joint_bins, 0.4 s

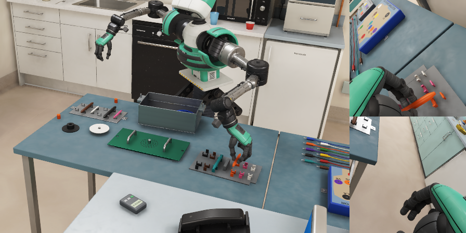R joints 45 97 -38 125 83 -52 20, 448 -330 972, -1 0 -100, 97 26 0, 25, tips 15 27 125, 24 67 126, 6 66 125, -10 40 66, -21 39 60. L joints 120 95 -117 70 58 -94 106, 289 754 905, 3 -6 -100, 64 -76 7, 6, tips 15 -36 124, 24 -57 126, 6 -58 125, -10 -43 56, -22 -42 51. Torso joints 236. Base. Camera 1170 1825 1750, -43 -78 -45, -89 46 6

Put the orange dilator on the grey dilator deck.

128 128 128 128 128 128 128 66 128 128 128 128 128 128 128 128 128 128 128 128 128 128 128 124 127 125 126 132 134 130 0 128 128 128 128 128 128 128 128 128 128 128 128 128 128 128 128 128 128 128
